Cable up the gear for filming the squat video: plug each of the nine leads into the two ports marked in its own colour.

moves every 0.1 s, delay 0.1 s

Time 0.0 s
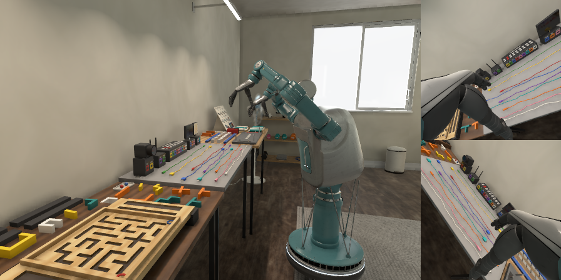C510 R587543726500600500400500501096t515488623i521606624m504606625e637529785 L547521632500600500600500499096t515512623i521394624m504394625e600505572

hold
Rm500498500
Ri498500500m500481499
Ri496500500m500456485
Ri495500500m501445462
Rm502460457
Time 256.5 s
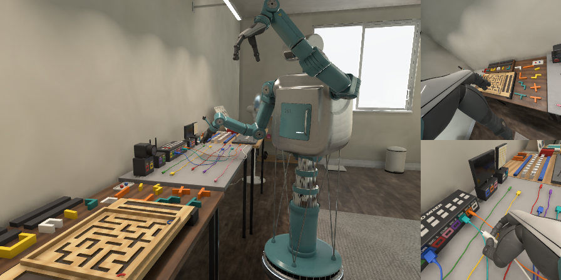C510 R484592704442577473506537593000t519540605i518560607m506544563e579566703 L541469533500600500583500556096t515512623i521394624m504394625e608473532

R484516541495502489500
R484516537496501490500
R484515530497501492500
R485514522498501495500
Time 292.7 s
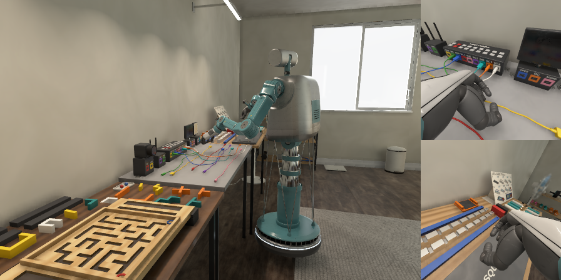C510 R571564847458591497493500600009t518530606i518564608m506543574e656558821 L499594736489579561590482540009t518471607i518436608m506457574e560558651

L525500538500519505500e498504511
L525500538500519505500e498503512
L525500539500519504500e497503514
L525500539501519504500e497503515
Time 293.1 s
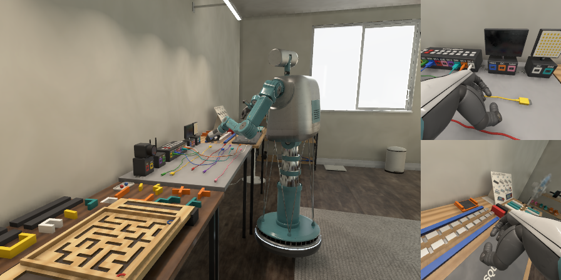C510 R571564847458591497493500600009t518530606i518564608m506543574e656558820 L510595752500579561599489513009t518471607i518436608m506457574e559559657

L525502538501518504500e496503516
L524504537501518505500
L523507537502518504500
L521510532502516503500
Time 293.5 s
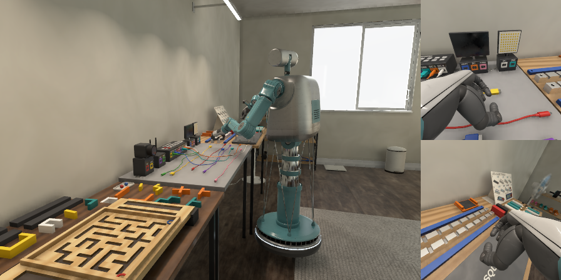C510 R571564847458591497493500600009t518530606i518564608m506543574e656558820 L522597770513578561599496483009t518471607i518436608m506457574e558561664

L518511527502513503500
L513509519501509502500
L507506512501506501500
L503503505
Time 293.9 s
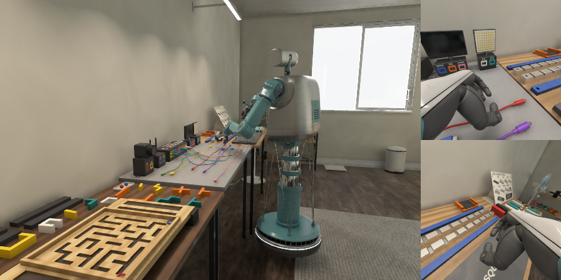C510 R571564847458591497493500600009t518530606i518564608m506543574e656558820 L527600777518578560596499472009t518471607i518436608m506457574e558562670

L501501501
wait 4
L500500500
hold
hold
L501502503t500503500i500497500
L502504507500500501500
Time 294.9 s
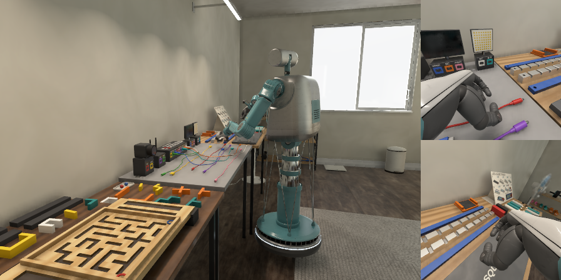C510 R571564847458591497493500600009t518530606i518564608m506543574e656558821 L527601778519577560596499471010t518471607i518435608m506457574e558562670

L503508514t500502500
L504511519e502503519
L505512522
L506513523
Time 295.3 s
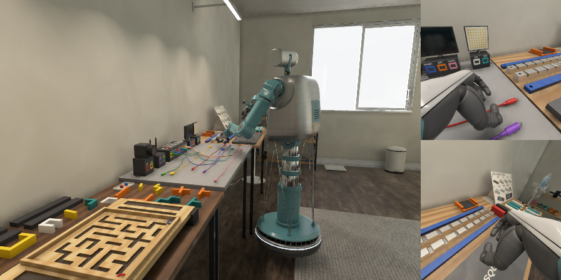C510 R571564847458591497493500600009t518530606i518564608m506543574e656558821 L529605785518578560596500471013t518473607i518433608m506457574e559564678

L506513521
L504513517500501501500
L503511512
L502509507
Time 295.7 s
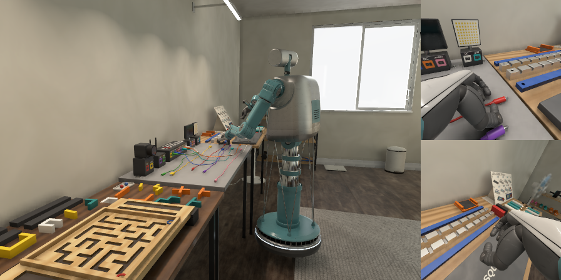C510 R571564847458591497493500600009t518530606i518564608m506543574e656558821 L531611793518578560595501470013t518473607i518433608m506457574e562565686

L501506503
L500504501
hold
hold
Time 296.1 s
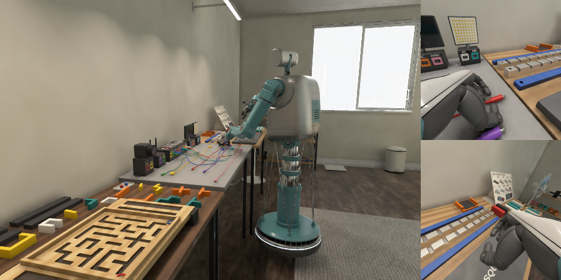C510 R571564847458591497493500600009t518530606i518564608m506543574e656558820 L531611794518578560595501470013t518473606i518433608m506457574e563565687

L500503500t499497500i500503500
Lt499495500i500505500
hold
Li500505500
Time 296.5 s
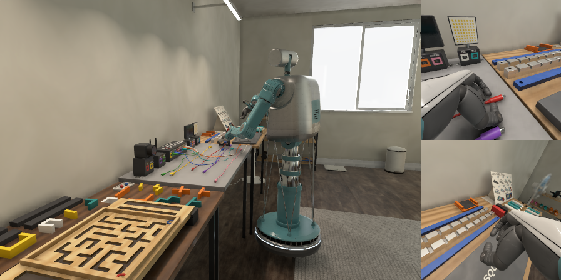C510 R571564847458591497493500600009t518530606i518564608m506543574e656558821 L531611794518578561595501470007t518470606i518437607m506457574e563565687

Li501505500
Lt500498500
Lt499497500i500505500
Lt499497500i500505500
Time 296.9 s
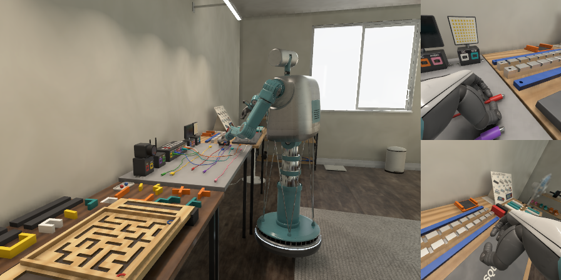C510 R571564847458591497493500600009t518530606i518564608m506543574e656558821 L531611794518578561595501470002t518467606i518443608m506457574e563565687

Lt499501500
Lt500493497i501507497m500500499
Lt501484492i503514491m500500497
Lt502478487i504518486m500500497
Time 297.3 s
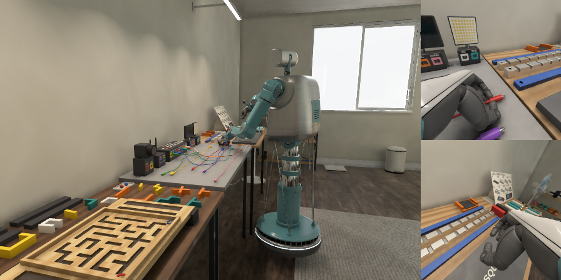C510 R571564847458591497493500600009t518530606i518564608m506543574e656558821 L531611794518578561596501470000t518466606i519445608m506457573e563565687

Lt502478487i504519486m500500497
L500501499m500500497
L500499499m500500497
L500495499m500500497
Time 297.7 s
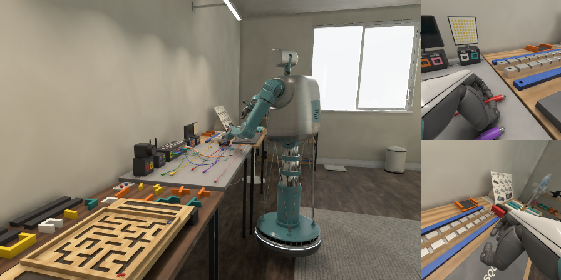C510 R571564847458591497493500600009t518530606i518564608m506543574e656558821 L531611794518578560596501470000t518465606i519444608m507457569e563565687

L500490500t503481488i504518487m500500497
L500485500t502484491i503515490m500500497
L499483500t501489494i502511493m500500497
L499486500t501490495i502510494m500500497
